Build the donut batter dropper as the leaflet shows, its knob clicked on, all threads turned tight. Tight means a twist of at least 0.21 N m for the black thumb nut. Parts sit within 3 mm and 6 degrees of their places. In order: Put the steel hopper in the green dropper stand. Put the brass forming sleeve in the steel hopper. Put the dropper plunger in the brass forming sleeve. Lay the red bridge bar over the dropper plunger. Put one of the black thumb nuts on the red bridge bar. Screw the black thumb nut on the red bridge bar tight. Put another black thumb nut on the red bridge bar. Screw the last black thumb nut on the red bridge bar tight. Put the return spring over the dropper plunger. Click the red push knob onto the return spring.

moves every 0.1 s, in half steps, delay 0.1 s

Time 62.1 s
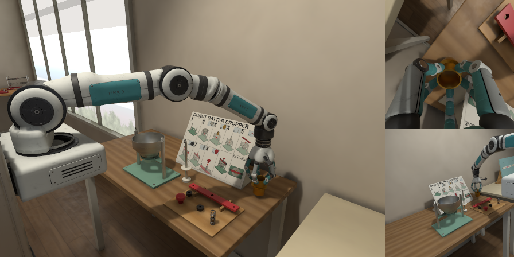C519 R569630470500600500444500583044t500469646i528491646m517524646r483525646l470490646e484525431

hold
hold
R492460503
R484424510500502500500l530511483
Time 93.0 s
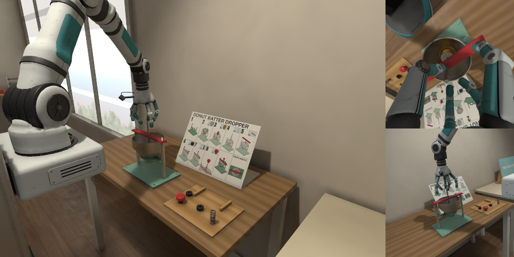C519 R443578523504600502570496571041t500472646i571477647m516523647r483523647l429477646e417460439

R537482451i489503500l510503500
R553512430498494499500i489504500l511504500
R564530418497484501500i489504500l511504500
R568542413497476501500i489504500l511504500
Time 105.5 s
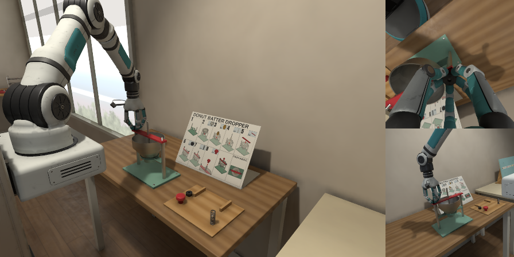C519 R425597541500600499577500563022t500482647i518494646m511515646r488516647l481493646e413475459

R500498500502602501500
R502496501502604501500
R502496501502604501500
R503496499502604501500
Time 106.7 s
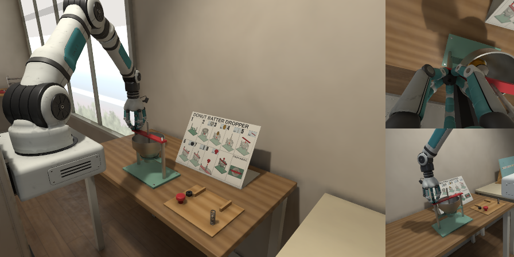C519 R425597541499600500503500400022t500482647i518494647m511515646r489516647l481494646e413475458

hold
Rt499520488l527507482
Rt499515491i480503489m486486489r513482487l521506487
Rt500505498i493501497m495495497r505494497l508502497
R502496496500500500500t500499500i501500500m500501500r500501500l500501500
Rl499500500
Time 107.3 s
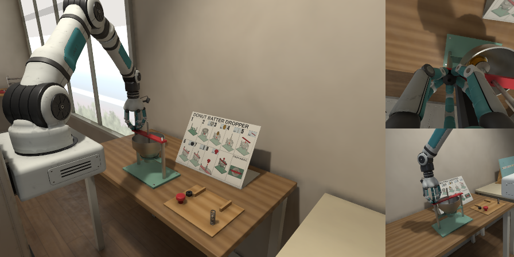C519 R425597541499600501502501400026t500480647i519494647m512516647r487517647l479494647e413475458

Rt500500499m500500499r500500499
Rt500500499i500500499m500500499r500500499l500500499
R499498497500492500500t500498499i502499499m502502499r499502499l498499499
R499498497500456500500t500494499i505498499m503505500r498504499l496498499
R499498497501418498500t500495500i505498500l496498500
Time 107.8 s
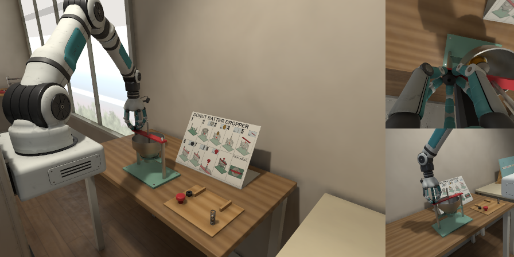C519 R426597541499600500525500403033t500476646i522493646m514519646r486520646l476492646e413475458

R499498497501400498500t500497500m501502500r499502500l498499500
R499496497500398500500i501500501m500500501l500500501
R500496496500396500500l502501500
R502498496500396500500
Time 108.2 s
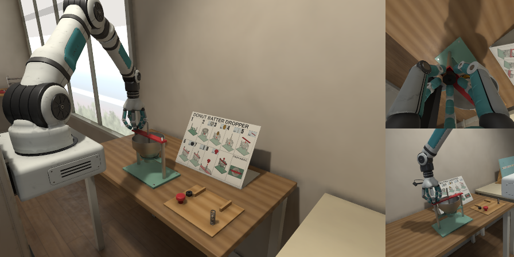C519 R425597541500600500586500449036t500474646i524492647m515521647r485521646l475492647e413475458

R501498498500396500500r500499500
R499498497502398501500
R499498497502398501500
R499496497501396498500
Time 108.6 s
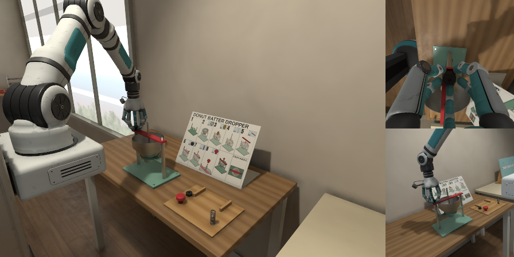C519 R425597541499600500597500524035t500474646i524492647m515520647r485520646l476492646e413475458

R501496498501396498500
R499498497500396500500
R500498496500396500500
R500498496500396500500
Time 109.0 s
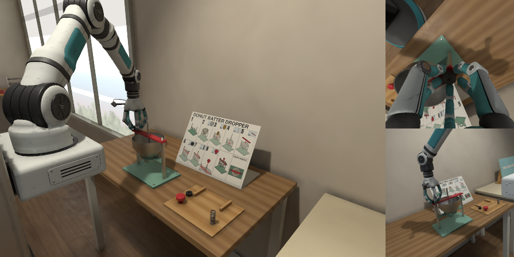C519 R425597541500600500552500586035t500474646i524492647m515520647r485520646l476492646e413475458

R501496498500398500500
R501498498500398500500
R499498497500396500500
R499498497503396499500
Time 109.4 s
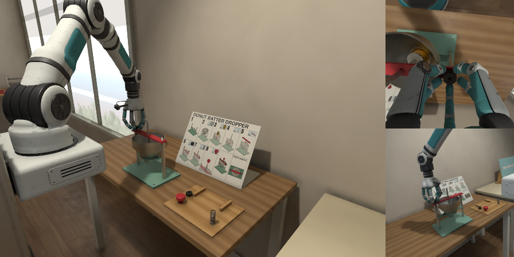C519 R425597541499600500476500597035t500474646i524492647m515520647r485520646l476492646e413475458

R499496497503396499500
R500496496500396500500
R499498497500398500500
R501498498501398498500
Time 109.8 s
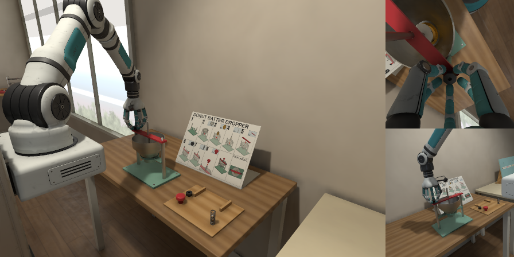C519 R425597541499600500420499560035t500474646i524492647m515520647r485520646l476492646e413475458

R501498498501396498500
R499498497500396500500
R499498497500396500500
R500496496500396500500
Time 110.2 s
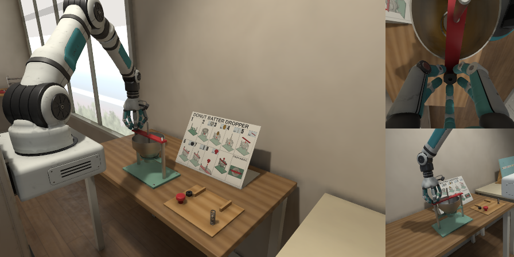C519 R425597541500600500403500476035t500474646i524492647m515520647r485520646l476492646e413475458

R500496496502398501500
R499498497503398499500
R501498498501396498500
R499496497500404500500
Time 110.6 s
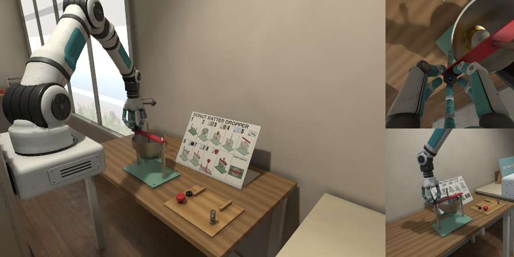C519 R425597541500600500447500415035t500474646i524492647m515520647r485520646l476492646e413475458

R499498497500440500500
hold
hold
R502496496502500501500
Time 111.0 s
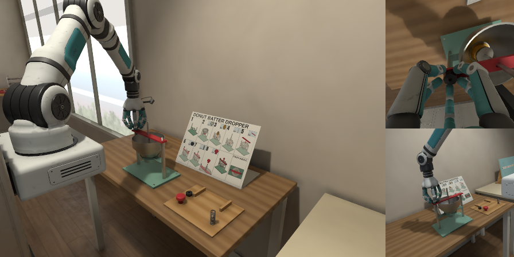C519 R425597541500600500463500407035t500474646i524492647m515520647r485520646l476492646e413475458

hold
R499498497500500500500
R499498497
Rt500501500i498501499m499498499r501499500l501500500
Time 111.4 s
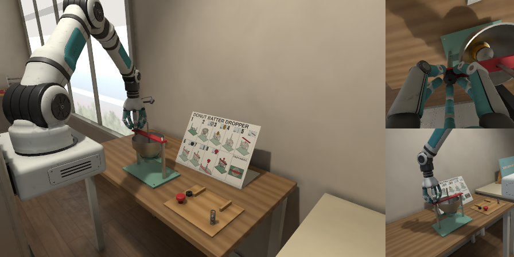C519 R425597541500600500463500407035t500474646i524492647m515520647r485520646l476492646e413475458

Rt500504500i495502499m497495499r503497500l504501500
R500498496500508500500i495502500m497496500
R499498497500544500500t500504500i496501500m497497500r503496500l504501500
R501498498500584500500t500504500i495501500m500501500r503496500l504501500
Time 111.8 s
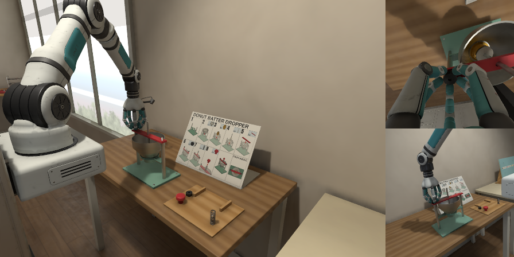C519 R425597541500600500443500418027t500479646i520493647m513517647r488518647l480493647e413475458

R501498498500600500500t500504500i500501500r499500500l504501500
R499498497500602500500t500504500l501500500
R499498497500604500500t500503498i492504496m495493497r504493496l506502497
R499500497500604500500t500510494i481507490m488484491r511485491l516504491
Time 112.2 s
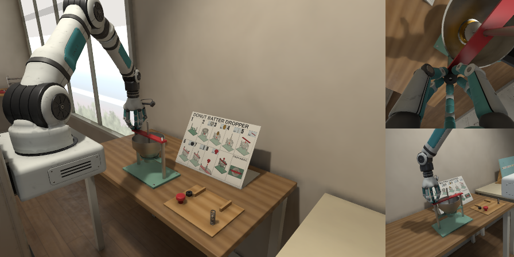C519 R425597541500600500404500473026t500481647i520492647m513518647r487517646l481495647e413475458

R499498497500604500500t500516490i473510483m484478484r516478485l524507485
R499498497502604501500t500517489i473511481m484478483r516479484l525507483
R499498497502604501500t500517490i474512482
R499496497499604502500r516481485l524506484
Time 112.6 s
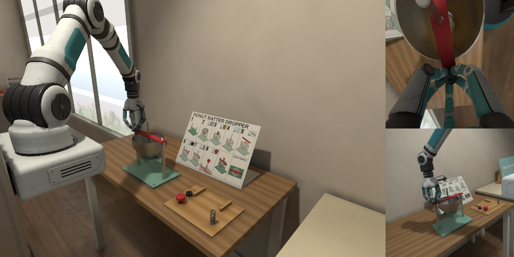C519 R425597541500600501413500549022t500482645i518491646m512515646r488515646l482495646e413475458

R498496499499604502500i474513482
R498498499500604500500l524505484
R498496499500604500500
R498496499500604500500
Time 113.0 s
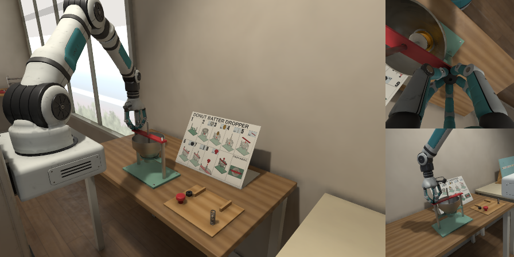C519 R425597541500600500473500596022t500482646i518491646m512515646r488515646l482495646e413475458

R498498499502604501500
R498496499502602501500
R500496500500602500500
R499498502500604500500i475514482m485479484r517482485l525504484
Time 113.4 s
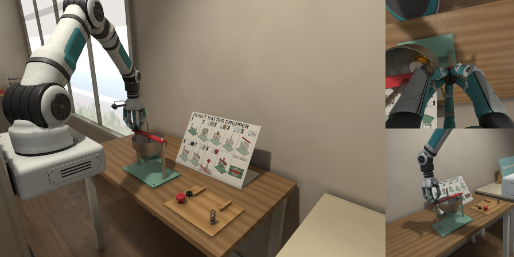C519 R425597540500600500556500583022t500482646i518492646m512516646r488514646l482495646e413475458

R499496502502604501500
R500496500502604501500
R500498500500604500500
R500498500500604500500
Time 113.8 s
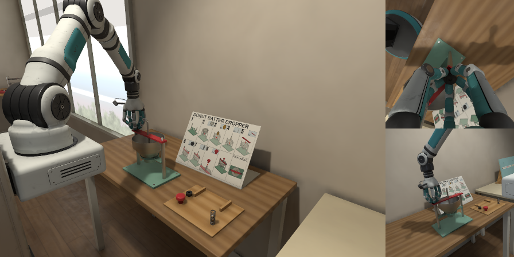C519 R425597540500600500596500528022t500482646i518492646m512516646r488514646l482494646e413475458

R500496500502604501500
R500496500502604501500
R502498501500604500500r518482485l525504484
R502498501500604500500
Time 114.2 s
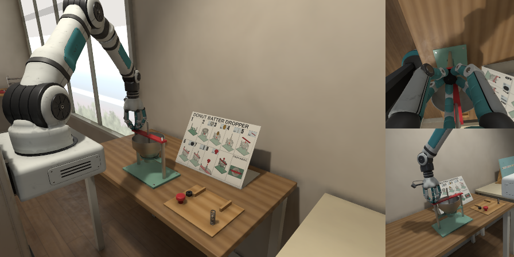C519 R425597540500600500588500452022t500482645i518492646m512516646r488515646l482494646e413475458

R502498501500602500500
R503498499500602500500
R503498499500604500500
R501498498502598501500m486478484r519482484l525503484
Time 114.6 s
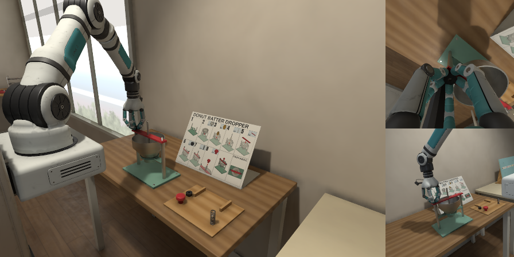C519 R425597541499600500519500402022t500482645i518492646m512516646r488515646l483494646e413475459

R501498498503560499500
R501498498500522500500
R501496498500504500500
hold
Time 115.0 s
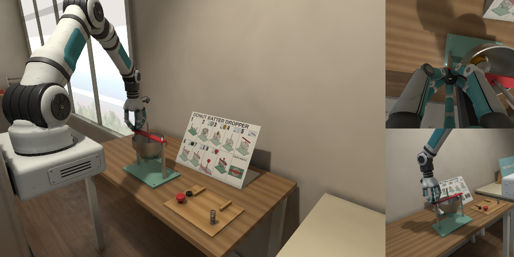C519 R425597541499600500501500400022t500482645i518492646m512516646r488515646l483494646e413475458

Rt500513493i480510487m489483489r514486489l519502489
Rt500504498i493504497m496494497r505495497l507501497
Rt500499500i501500500m501500500r500501500l499500500
hold
Rm500500499r500500499
Rt500499499i500500499m500500499r500500499l500499499
R502498496500494500500t500497499i502499499m502502499r499502499l498498499
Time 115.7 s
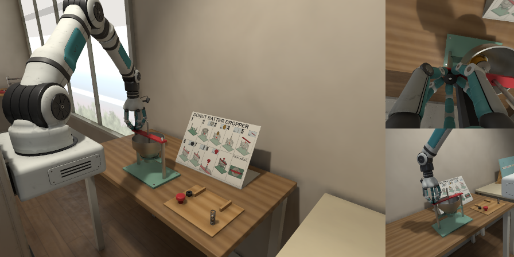C519 R425597541500600500501500400027t500480646i520492647m513518646r486517646l480494646e413475458

R502498496500456500500t500497500i503499500r499502500l497498500
R501498498500416500500r499502500
R499498497500400500500r500502500l499500500
R499498497501398498500r500501500
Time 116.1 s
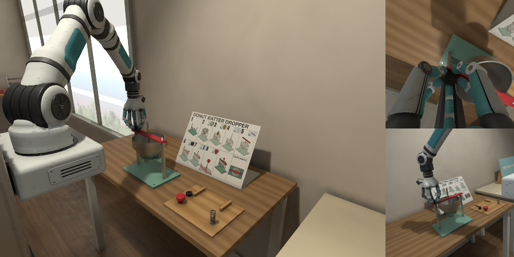C519 R425597541500600500559500419032t500477646i523491647m515520646r485519646l478493646e413475458

R500498496503396499500t500499500i501500500m500500501l499500500
R500498496502396501500i501501500
R500496496500396500500t500499501i501501500m500500501
R501496498500396500500t500499501i501501500m500501500r500501501
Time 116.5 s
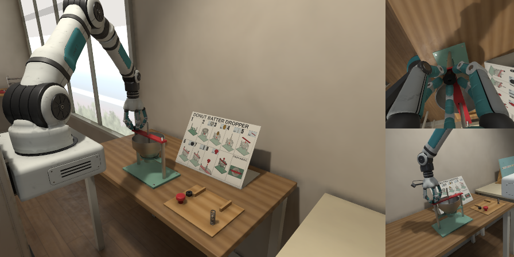C519 R425597541500600500597500475033t500476646i523491647m515520647r485520646l477493646e413475458

R501498498500396500500t500499501l499500501
R499498497500396500500
R499498497501396498500
R499498497501398498500
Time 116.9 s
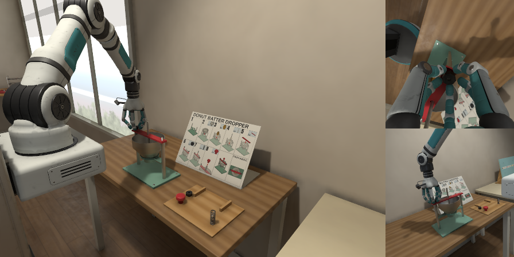C519 R425597541500600500586500551035t500475647i524492647m515521646r485521647l476493647e413475458

R500498496500398500500
R502496496500396500500
R501496498500396500500
R499498497500396500500
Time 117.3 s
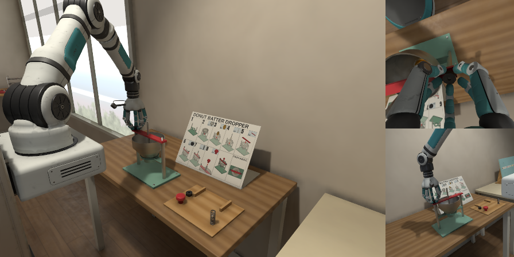C519 R425597541500600500516500599035t500475647i524492647m515521646r485521647l476493647e413475458

R499498497500396500500
R500498496500396500500
R502498496502396501500
R501496498502396501500
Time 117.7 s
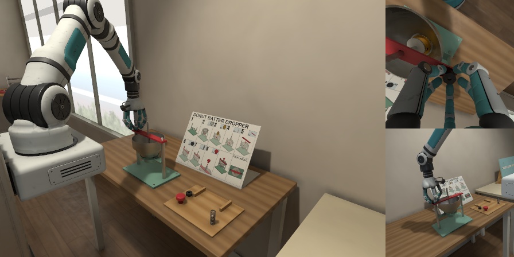C519 R425597541499600500441499581035t500475647i524492647m515521646r485521647l476493647e413475458

R499496497501396498500
R499498497501396498500
R499498497500396500500
R502498496500396500500
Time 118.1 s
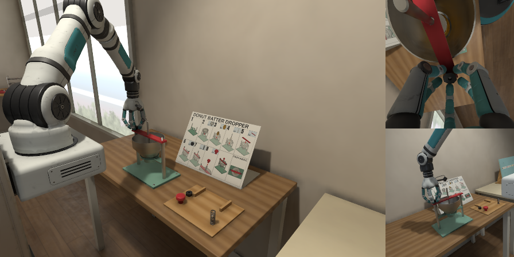C519 R425597541499600500401499515035t500475647i524492647m515521646r485521647l476493647e413475458

R502498496503398499500
R499496497503398499500
R499496497500396500500
R499498497500396500500
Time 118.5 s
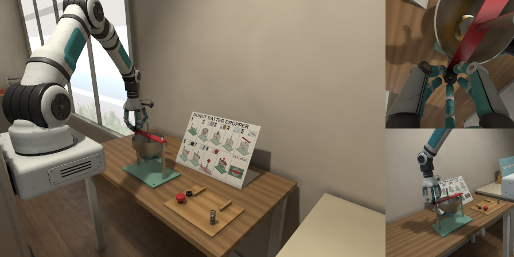C519 R425597541499600500414500449035t500475647i524492647m515521646r485521647l476493647e413475458

R502498496500396500500
R500496496501404498500
R499498497503440499500
R499498497502478501500
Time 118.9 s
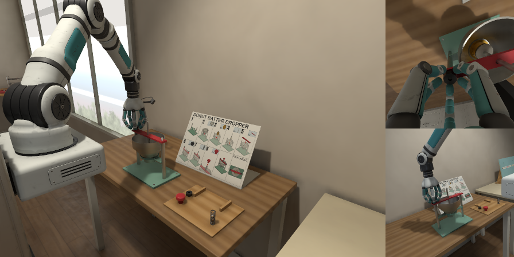C519 R425597541500600501462501407035t500475647i524492647m515521646r485521647l476493647e413475458

hold
hold
Rt500502500i498501500m499499500r501498500l503500500
R501498498500508500500t500505500i495502500m497496500r503495500l506501500
R501498498500546500500t500505500r503495500l506502500
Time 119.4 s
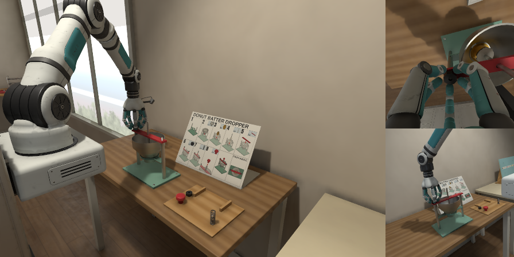C519 R425597541499600501463500407033t500476647i523492647m515520646r486520647l477493647e413475458

R500498496500584500500t500505500i495502500m497496500r504495500l506502500
R500498496500600500500i495502500m500501500r501499499l506502499
R499498497500602500500t500504498i495502497m497496498r504494497l506502497
R499498497499604502500t500511494i485506491m490488492r509485491l515505491
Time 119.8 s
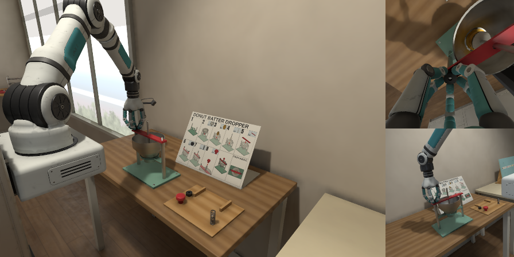C519 R425597541500600501416500445027t500480648i520493648m514518647r488518648l482494648e413475458

R499498497499604502500t500517489i476509484m485480485r515477484l524507484
R499498497500604500500t500519488i474510482m484479483r516476482l526508482
R499496497500604500500
R499496497500604500500i475512483m483480485r515477483l525506483
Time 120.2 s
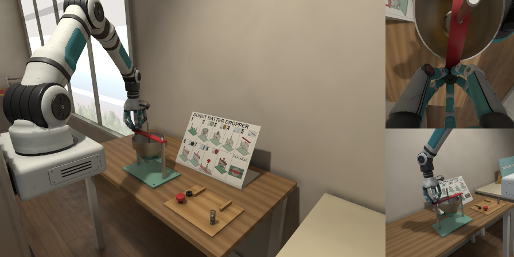C519 R425597541500600501402500521023t500481646i518492646m513515646r489516647l483496646e413475458

R499496497499604502500m483481485
R499496497499604502500l525505483
R498496499500604500500
R498496499500604500500i476513483
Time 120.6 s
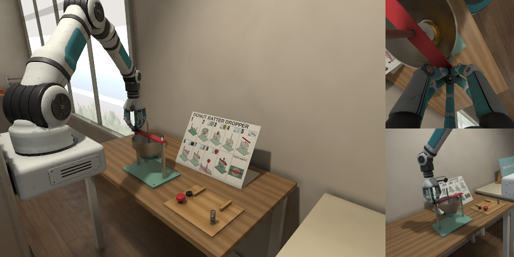C519 R425597541500600500454500589023t500481646i518492646m513515646r489516647l483495646e413475458

R498496499500604500500
R498496499500604500500
R497496501502604501500i476514482l526504483
R497496501502604501500
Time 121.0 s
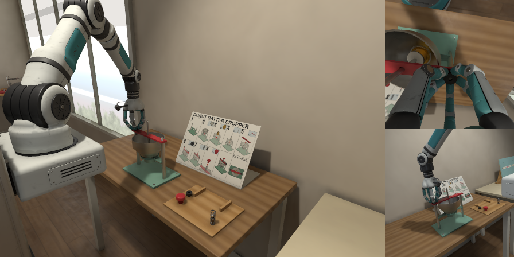C519 R425597540500600500521500598023t500481646i518492646m513516646r489516647l483495646e413475458

R499496502502604501500
R499496502500604500500
R499496502502604501500
R499496502502604501500
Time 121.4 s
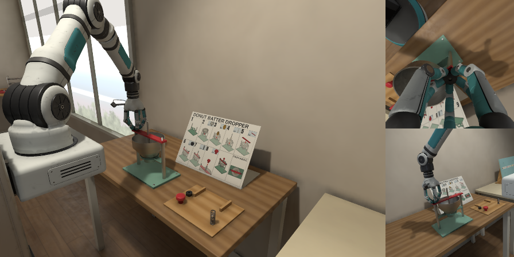C519 R425597540500600500589500546023t500481646i518493646m512516646r488515647l483494646e413475458

R500496500502604501500
R502496501502604501500
R502496501502604501500
R502496501500604500500
